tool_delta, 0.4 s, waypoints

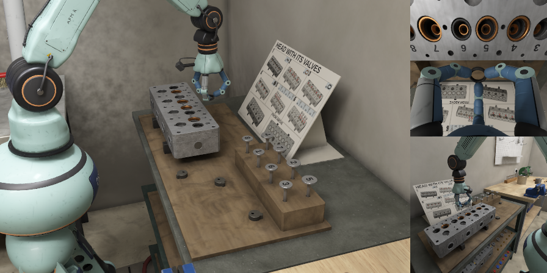R -6 528 1305, 0 100 0, 25 0 97, 26, tips 0 -22 132, 18 10 132, -18 10 131. Base. Camera 681, -2 45 89, 100 4 0

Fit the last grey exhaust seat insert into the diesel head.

R588542479500501468485t500511494i486492490m513491491 B500500500
